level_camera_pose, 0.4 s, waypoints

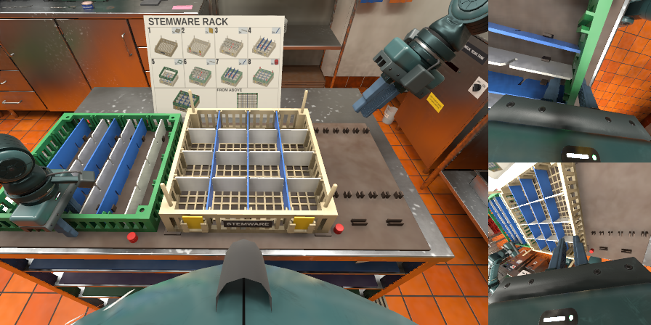R 245 291 411, -50 86 1, 86 50 -1, 15. L -367 477 250, 0 100 0, 0 0 -100, 32. Base. Head 0 48. Camera 504, 0 74 67, 100 0 0
R561573353450586501586550499015 L408619312500600500500500400032 B500500500 E500500

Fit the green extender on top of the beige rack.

L408619312500600500500500400000
